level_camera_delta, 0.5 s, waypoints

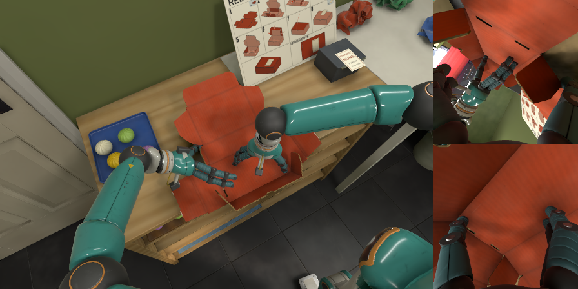R 95 714 319, -1 100 3, -97 -1 24, 126, tips 0 -75 146, 12 74 147, -12 74 147. L -33 670 306, 81 55 21, -49 43 76, 126, tips 0 96 131, 12 -91 135, -12 -91 135. Base. Camera 1531, -4 88 48, 100 5 0

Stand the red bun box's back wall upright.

R502517499496500495490t500508503i500489504m500500500 L524498470511512502500t500507494i500489494m500489493 B500500500
